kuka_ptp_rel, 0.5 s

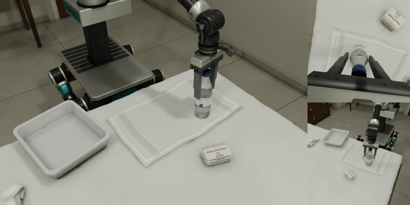R joints -10 73 3 43 -3 63 1, 696 136 627, 2 0 -100, 19 -98 0, 75. Torso joints 20. Camera 1330 -471 1304, -65 39 -65, 54 84 -3

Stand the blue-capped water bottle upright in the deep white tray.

PTP_REL {A1 -0.01, A2 0.72, A3 0.05, A4 -0.83, A5 -0.07, A6 0.21, A7 -0.36}
GRIP(70.7)
